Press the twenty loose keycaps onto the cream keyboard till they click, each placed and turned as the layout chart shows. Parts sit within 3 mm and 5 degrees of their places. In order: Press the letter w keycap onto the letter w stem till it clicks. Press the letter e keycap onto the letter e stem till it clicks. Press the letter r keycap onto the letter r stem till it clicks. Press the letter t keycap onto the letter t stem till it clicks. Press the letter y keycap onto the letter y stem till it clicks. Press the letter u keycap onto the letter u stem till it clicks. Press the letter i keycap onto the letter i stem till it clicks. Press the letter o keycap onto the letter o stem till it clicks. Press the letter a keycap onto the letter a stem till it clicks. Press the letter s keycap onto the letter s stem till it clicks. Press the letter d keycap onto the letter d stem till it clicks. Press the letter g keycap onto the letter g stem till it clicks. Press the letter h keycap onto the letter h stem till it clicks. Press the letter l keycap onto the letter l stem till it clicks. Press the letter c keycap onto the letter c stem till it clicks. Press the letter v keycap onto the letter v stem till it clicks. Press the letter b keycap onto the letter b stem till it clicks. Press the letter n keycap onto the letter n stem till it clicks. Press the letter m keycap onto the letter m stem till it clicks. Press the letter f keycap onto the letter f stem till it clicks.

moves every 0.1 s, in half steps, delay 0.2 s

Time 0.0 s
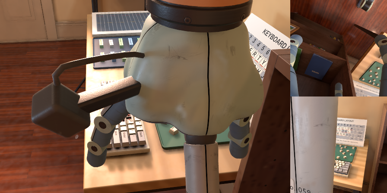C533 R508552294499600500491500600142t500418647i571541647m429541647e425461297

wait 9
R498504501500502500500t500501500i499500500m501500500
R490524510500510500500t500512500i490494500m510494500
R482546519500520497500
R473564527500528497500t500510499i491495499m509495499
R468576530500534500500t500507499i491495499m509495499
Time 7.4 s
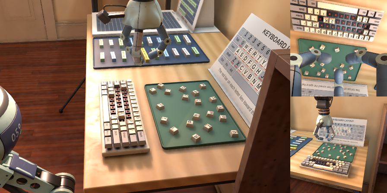C533 R501582416499600499517501599029t500477633i519511632m480512632e431465406

R608562550502446499500
R605574549502446499500
R597582545500452497500
R584588538500458497500
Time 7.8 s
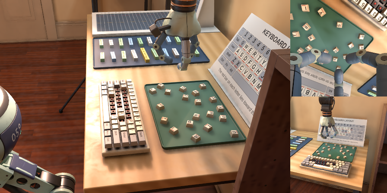C533 R522591425498600500482500598029t500477633i519511632m480512632e452478411

R550582521500474497500
R519570508
R503540500
hold
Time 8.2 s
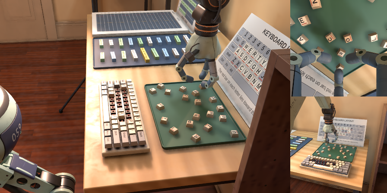C533 R539611433498600499453500588029t500477633i519511632m480512632e469496417

hold
R500500500
R500504500t500505500i496497500m504497500
R498518501
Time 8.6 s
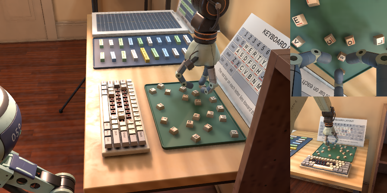C533 R539614433499600499453500588029t500477633i519511632m480512632e471499417

R497532502502498499500t500505500m504497500
R498526501t500504500i496498500m504498500
Rt500504500i496498500m504498500
Rt500500499i498499499m502499499
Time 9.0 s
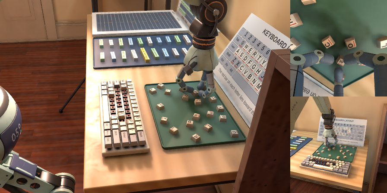C533 R539618433500600500453500588020t500482633i516509632m484509632e472500418

Rt500501498i496498498m504498498
Rm504498497
Rt500502499i495498498m505498498
hold
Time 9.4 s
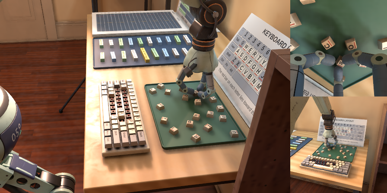C533 R539619433500600500453500588016t500485632i514507633m486507633e472501417

Rm505499498
hold
hold
R500494500
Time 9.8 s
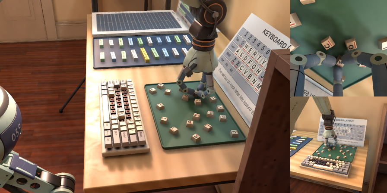C533 R539619433500600500453500588014t500486631i514506633m486506633e472501417

R500486500
R497468500501506502500
R492452499501516502500
R479448499500538500500
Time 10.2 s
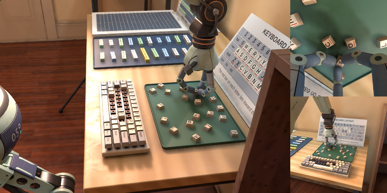C533 R539616433500600500453500588014t500486631i514506633m486506633e472500417

R464456500500564500500
R453470499498586501500
R445482498500602503500
R442492498501610502500
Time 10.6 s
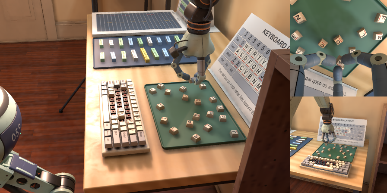C533 R535607433500600501479500598014t500486631i514506633m486506633e466492416

R442498498500610500500
R440500499501612502500
R440500499501612502500
R442500498501612502500
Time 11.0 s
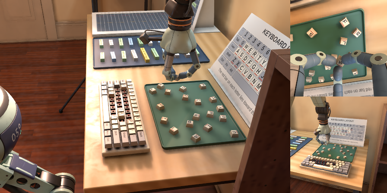C533 R521605433500600500563500577014t500486631i514506633m486506633e459484416

R442500498501610502500
R442500498500612503500
R442500498500612503500
R440500499500612500500
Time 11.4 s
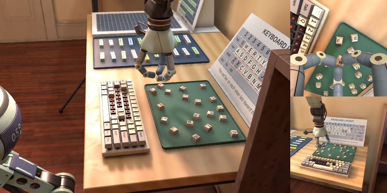C533 R508604432500600500600500504014t500486631i514506633m486506633e452478415

R440500499500612500500
R442502498501610502500
R446506497501604502500
R455516498500588500500
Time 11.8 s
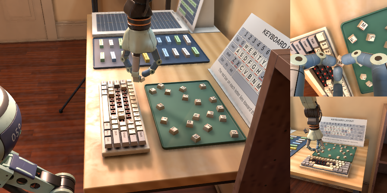C533 R495604432500600500570500429014t500486631i514506633m486506633e445473414

R464522500500568500500
R479526499501540502500
R492524499501518502500
R497516500
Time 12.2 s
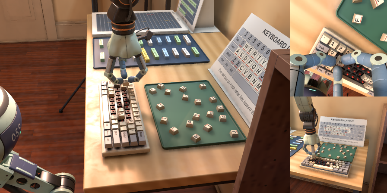C533 R486608432500600500518500402014t500486631i514506633m486506633e442471414

hold
R500500500
hold
hold
hold
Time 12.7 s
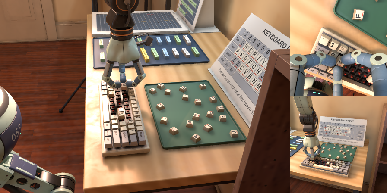C533 R485611432499600500514501401014t500486631i514506633m486506633e444472415

R500502500
R500506500
R502508499
R502510499
R500508500
hold
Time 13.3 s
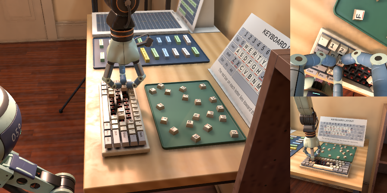C533 R485612432499600500514501401014t500486631i514506633m486506633e445473415

hold
hold
R500500500497500500500i496500498m504500498
Rt500497501i500502499m500501499
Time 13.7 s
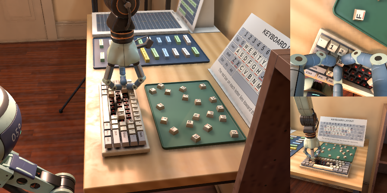C533 R485613432499600500514501401014t500486631i514506633m486506633e446474415

Rt500494501i503504499m497504499
R500498500t500493502i504504500m496504500
R500496500t500495501
R500494500
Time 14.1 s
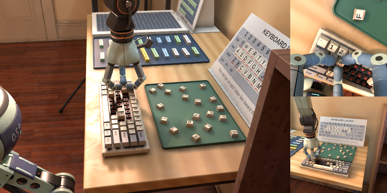C533 R485613432499600499514499401017t500483632i514508632m486507632e446474415

R500494500
hold
hold
hold
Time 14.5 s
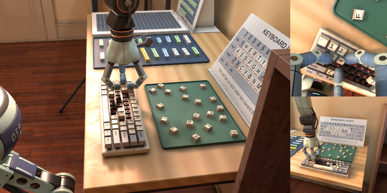C533 R485612432499600499514499401026t500479633i518510633m482510633e445473415

R499500498t500506500i496498500m504498500
R500500497
R501500494i496497500m504497500
R502500493t500504500i496497500m504497500
Rt500504500i496497500m504497500
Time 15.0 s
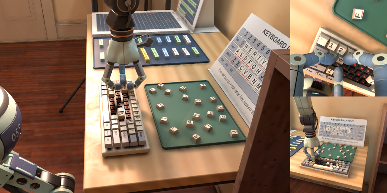C533 R485612431499600499514499401018t500484633i515509633m485509633e445473415

Rt500504500i495498500m505498500
Rt500504500i495498500m505498500
R500504497t500505500i495498500m505498500
R500506497t500505500i495497500m505497500
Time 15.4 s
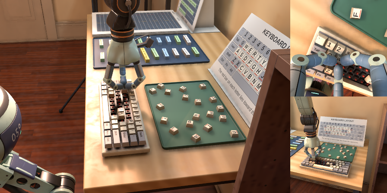C533 R485612430499600499514499401009t500488633i511506633m489506633e445473414

R500508500t500505500i495497500m505497500
R500512503t500501499i498499498m502498498
R498516501t500504497i494497496m506497496
R500522500t500507495i491494493m509494493
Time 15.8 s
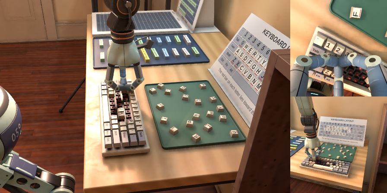C533 R485612430499600499514499401000t500492634i507504634m493504634e446473415

R500524500t500508496i489493493m511493493
R500524500t500508496
R500520500
R500504500i490493494
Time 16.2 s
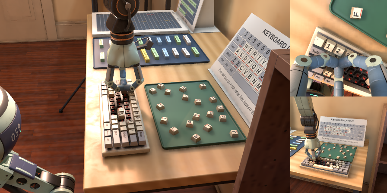C533 R485613430500600499514499401000t500493632i506505632m494504632e446474415

R500490500
R500488500
Ri490493492
hold
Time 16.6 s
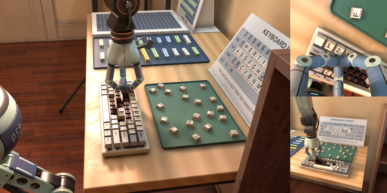C533 R486612430499600499514499401000t500493633i506504633m495503633e445473415

hold
R508478497500496500500t500505495i492495493m507496493
R524458491500486500500t500497498i501499497m499501497
R554462481500468500500t500488500i510505499m489506500
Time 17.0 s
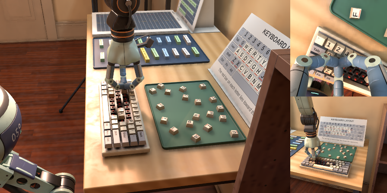C533 R486611430499600499515499401000t500493633i506504633m494503633e445473414

R586476470500452500500t500485502i514507500m486508501
R604490464500440500500t500488501
R607496461500436500500
R607500461500436500500
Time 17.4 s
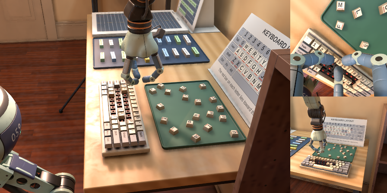C533 R500604425499600500541500409021t500480633i515509632m484509632e445473412

R610502461499436498500
R610510461499436498500
R607518461499438498500
R594530467500444497500
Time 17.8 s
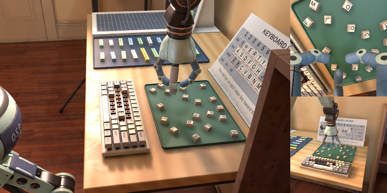C533 R523604417499600500579501438030t500477633i520511632m480511633e457482409

R576540473500454497500
R543542484499474498500
R516538495499490498500
R503522500
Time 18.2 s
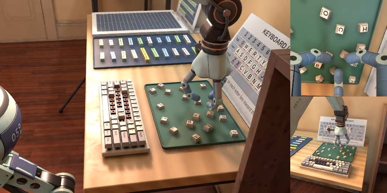C533 R542612410499600500596501471030t500477633i520511632m480511633e470496406

hold
hold
hold
R498512501t500506500i496498500m505497500
R498522501
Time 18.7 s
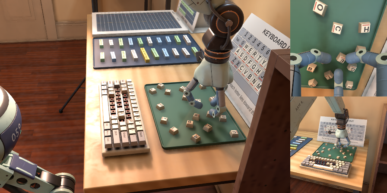C533 R543615409500600500596500473030t500477633i520511632m480511633e473499406

R500518500t500506500i496498500
Rt500504500i496498500m505498500
R500500500t500503500i496498500
Rt500501499i497499499m504498498
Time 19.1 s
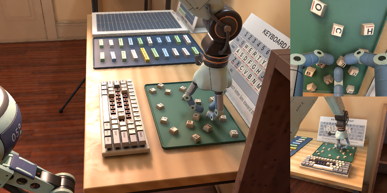C533 R542619410500600500596500473020t500483633i517509632m484509633e474501406

Rt500501498i496498498m504497497
hold
hold
hold
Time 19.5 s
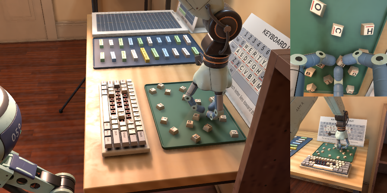C533 R542619410500600500596500473015t500485632i515508633m486507633e474501406

Rm504500498
hold
R500496500
R500492500
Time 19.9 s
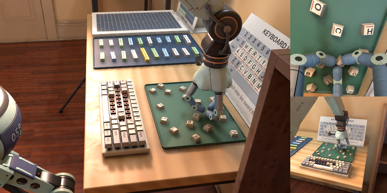C533 R542619410500600500596500473014t500486631i515507633m486506632e474501406

R496478501501496502500
R487458503501486502500
R465448507500462500500
R434450517500430500500
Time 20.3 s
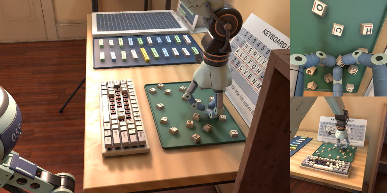C533 R542617410500600500596500474014t500486631i515507633m486506632e473500406

R411462522500404500500
R400476525498394501500
R397486525498390501500
R399494527500390500500
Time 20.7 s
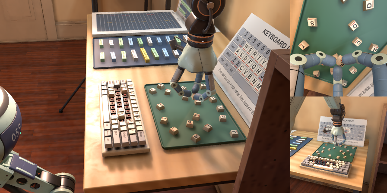C533 R532607412500600500599500512014t500486631i515507633m486506632e463487407

R399500527501390502500
R396504526500388503500
R402512524498394501500
R411520522498402501500
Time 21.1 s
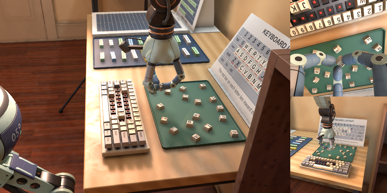C533 R507604419500600501550499587014t500486631i515507633m486506632e450476409

R432526518500424503500
R463526509501460502500
R487524503500486500500
R497522500
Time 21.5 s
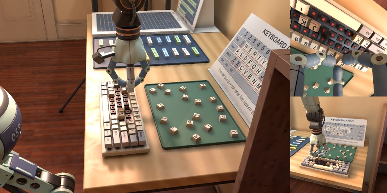C533 R488608424500600500482500598014t500486631i515507633m486506632e443471411

R501516502
hold
hold
hold
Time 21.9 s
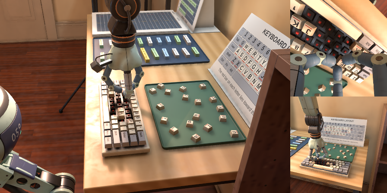C533 R487613424500600500475500597014t500486631i515507633m486506632e446473412

R502500499501500502500i497500498
Rt500497501i500501499m500502499
Rt500494502i503503500m497504500
R500498500t500494501i504503500m495505500
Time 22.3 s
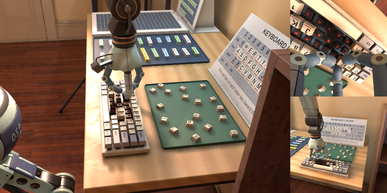C533 R487613424499600500475500597014t500486631i515507633m486506632e446473412

R500496500t500496501
R500494500
R500494500
hold
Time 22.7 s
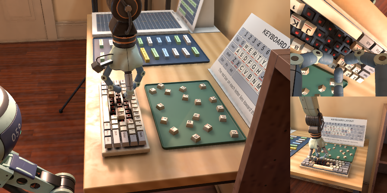C533 R487612424499600500475499597025t500480632i518510632m483510632e446473412

hold
hold
R498500501t500506500i496498500m504498500
R498500504
R498500507t500505500i496498500m504498500
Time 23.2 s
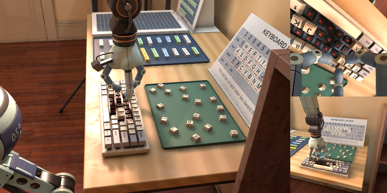C533 R487611424499600500475499597027t500479633i519510633m481511632e445473412

R498500507t500504500i496498500m504497500
R497500505t500504500i496498500m504497500
R498500504t500504500i496498500m504497500
R500502503t500504500i496498500m504498500
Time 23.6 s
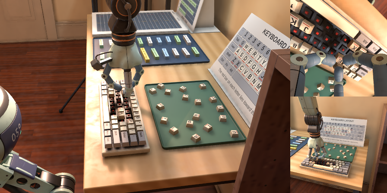C533 R486611425499600500475499597014t500486633i514508633m486508632e445473412

R500504500t500505500i496497500m504498500
R500506500t500505500i496497500m504498500
R500508500t500505500i495497500m504498500
R500512500i495498500m504497500
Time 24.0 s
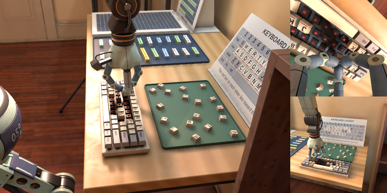C533 R486612426499600500475499597004t500492633i509505633m491505633e445473412

R500516500t500501499i499499499m501499499
R500522500t500504497i495497496m505497496
R500524500t500507496i492495494m508495494
R500524500t500508496i490494494m510494494
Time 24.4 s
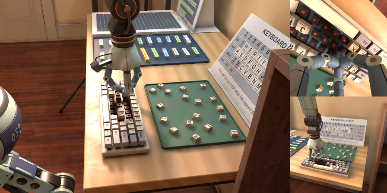C533 R486613426499600501475499597000t500494632i508504632m493505632e446474413

R500520500498500501500
R500504500
R500490500
R500488500
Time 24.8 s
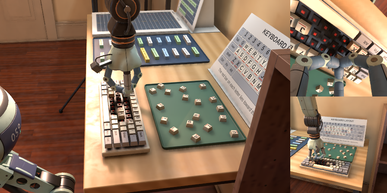C533 R486613426499600500475500597000t500494632i508505632m493505632e447474413

hold
Ri490494492
hold
hold
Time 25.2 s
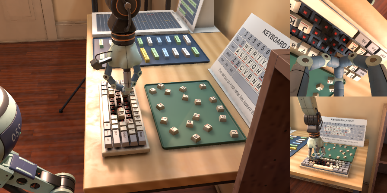C533 R486612426499600500475500597000t500494633i507504633m493505633e445473412

hold
R505480496500508500500t500507495i491495493m509494493
R511460491500520500500t500500497i497498495m503498495
R524462476500546500500t500489500i507504499m493503499
R541476462500574500500t500483502i512507500m488507500
R557488452500596500500t500486501
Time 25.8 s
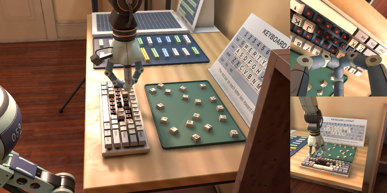C533 R487607425499600500482500598000t500494633i507504633m493505633e442471411

R560498447500606500500
R562502443498608501500
R563500445498610501500
R562500446499610498500m499500500
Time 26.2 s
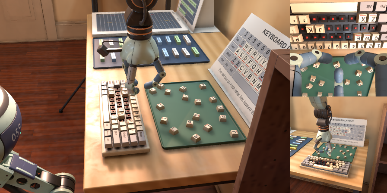C533 R498604415499600500547500588027t500478633i518511633m482511633e445472407

R562500446499610498500
R562500443499612498500
R562502443500610500500
R560510447500608500500
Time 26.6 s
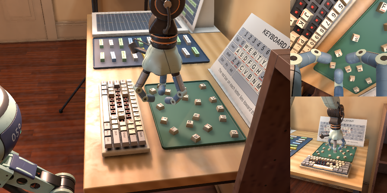C533 R512604403499600500597501525029t500477633i519511633m480511633e453477403

R559518448499606498500
R549530456499588498500
R538538467499568498500
R522542483499538498500
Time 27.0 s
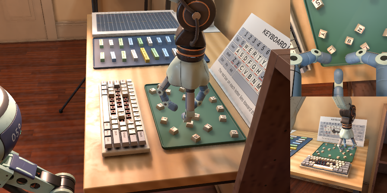C533 R525606391499600501585502447029t500477633i519511633m480511633e461485398

R506536495499514498500
R499522498
hold
hold
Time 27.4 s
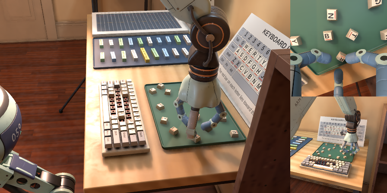C533 R530614386499600500563501422029t500477633i519511633m480511633e467492396

hold
R500512500t500505500i495497500m505497500
R500522500
R500516500t500505500
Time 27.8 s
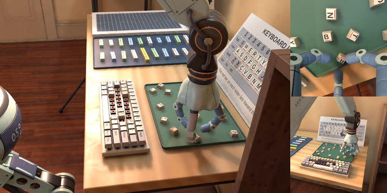C533 R530616386499600500563501422029t500477633i519511633m480511633e468492396

Rt500504500i496498500m504498500
Rt500503500m503498500
R500500500t500500499i498499498m502499498
Rt500500498i496498497m504498497
